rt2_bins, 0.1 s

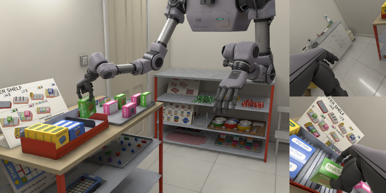R 535 -426 205, -13 -3 -99, 25 -97 0, 24, tips 15 20 124, 23 72 125, 5 45 62, -12 43 56, -28 40 51. L 380 280 268, 0 0 -100, -100 0 0, 96, tips 15 12 123, 26 -105 124, 5 -106 125, -16 -106 122, -40 -102 103. Base. Camera 1272 765 558, -68 -70 -25, -71 70 -1

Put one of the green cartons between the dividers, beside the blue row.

0 134 131 128 127 129 129 233 128 128 128 128 128 128 128 128 128 128 128 128 128 128 128 128 128 128 128 128 128 0 128 128 128 128 128 128 128 128 128 128 128 128 128 128 128 128 128 128
